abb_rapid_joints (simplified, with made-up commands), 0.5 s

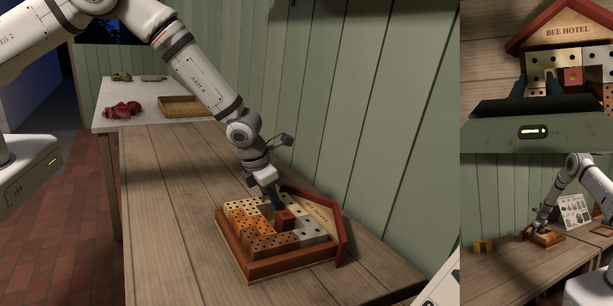R joints 4 54 85 24 20 -41, 764 -23 66, 40 11 -91, 26 -97 0, 42. Torso joints 588. Camera 582 -619 459, 10 91 -40, 99 -10 4
MoveAbsJ [4.3,53.8,85.2,24.2,19.6,-40.7], v10, fine, tool0;
g_MoveTo 42.4;
Set_torso [587.8];

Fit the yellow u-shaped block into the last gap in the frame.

MoveAbsJ [3.1,50.8,84.8,22.2,23.2,-40.0], v80, fine, tool0;
